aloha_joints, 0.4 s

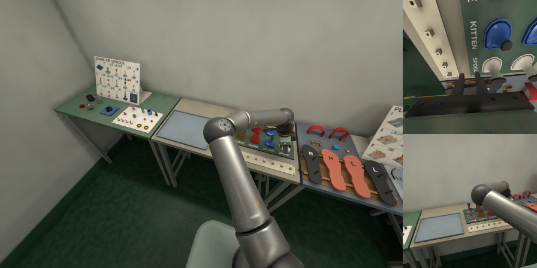R joints -44 73 -77 97 55 59 -130, 585 -101 70, -1 -40 -92, 100 -2 0, 24. Torso joints 540. Base. Camera 7 176 707, 63 22 -75, 33 -94 0
[-0.771, 1.266, -1.346, 1.692, 0.967, 1.031, -2.275, 0.22, 0.540, 0.000, 0.000, 0.000]

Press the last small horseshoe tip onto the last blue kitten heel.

[-0.908, 1.496, -1.392, 1.894, 0.933, 0.778, -2.223, 0.22, 0.540, 0.000, 0.000, 0.000]
